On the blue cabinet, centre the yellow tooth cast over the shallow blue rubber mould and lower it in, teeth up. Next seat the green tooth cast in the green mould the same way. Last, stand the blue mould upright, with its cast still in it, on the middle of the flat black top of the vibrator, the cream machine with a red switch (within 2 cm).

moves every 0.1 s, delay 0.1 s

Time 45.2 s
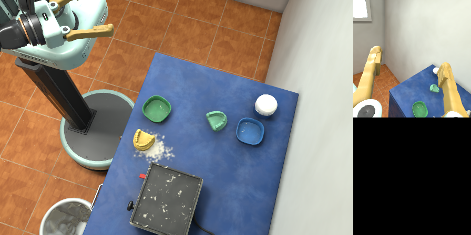C570 R463647367586515548548505412100e421610380

hold
R500502500
R500508500e500508500
R500516500e500517500
R500523500e500522499
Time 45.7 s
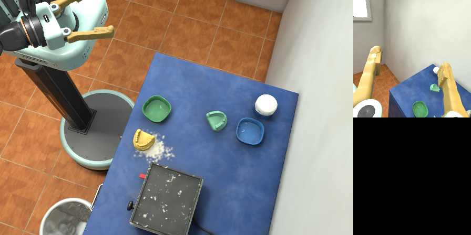C570 R463651367586515548548505412100e421613379

R500526500e499522497
R500525500e499521497
R500521500e500520499
R500519500e500520501
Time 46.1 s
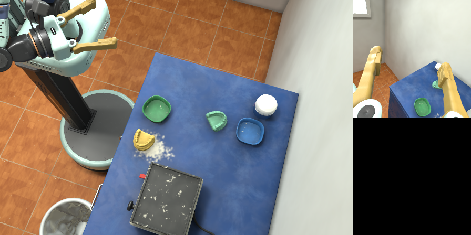C570 R463660367586515548548505412100e421620379

R500519500e500521501
R500520500e500521501
R500520500e500521501
R500516500e501521503
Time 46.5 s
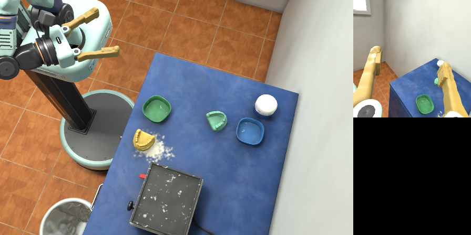C570 R463670367586515548548505412100e421631379

R500509500e501515504
hold
hold
hold
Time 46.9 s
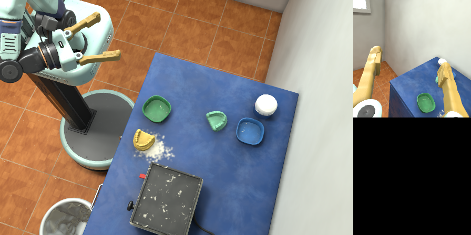C570 R463672367586515548548505412100e421635380

hold
R500501499499500500494
R502501497496500502500
R504501495493500503488
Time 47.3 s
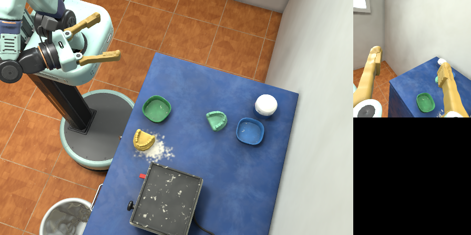C570 R463672366586517548548503412097e421635380

R506501494491500504500
R507501492490501505494
R510502487488504506500
R514503482487507506494
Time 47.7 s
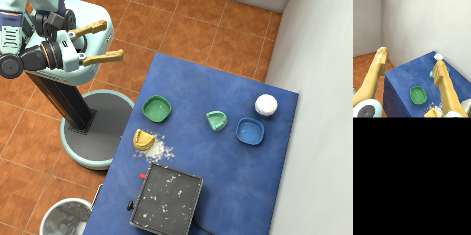C570 R466673364585528544547495412082e422635383

R518502477488512506500
R520502474491516506500
R520502473495518505500
R520503473498519503500
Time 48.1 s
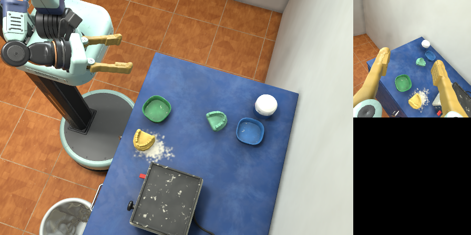C570 R474674354588542524532485407076e423635388

R519503474501520501500
R518503474503521500500
R517504475505520500500
R516504476506519500500
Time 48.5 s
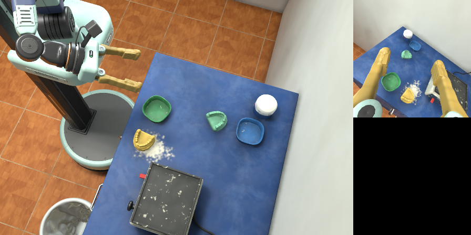C570 R482675343590543500506487401076e422635391

R516504477507519499500
R515505478508519499500
R514506479509519499500
R513507479509519498500
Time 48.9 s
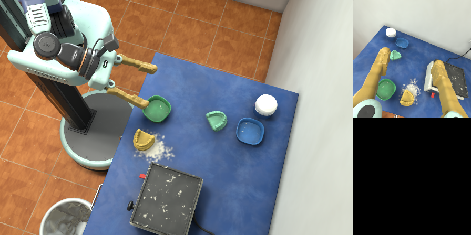C570 R490677332587544479476500403076e421635390

R512508479509518498500
R511509480509518499500
R510510481509518499500
R510510482509518499500
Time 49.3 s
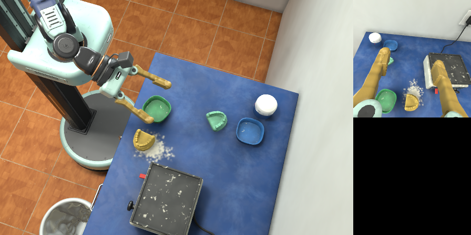C570 R494680325581546465455511411076e422635388

R508512482509518499500
R507514483509518499500
R504516485509518500500
R502518487509518501500
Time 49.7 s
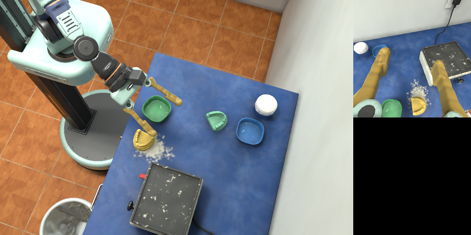C570 R498686317570551450432524430076e427635382

R500520490508518501500
R498521493508518502500
R495521496507518502500
R493522498507518503500
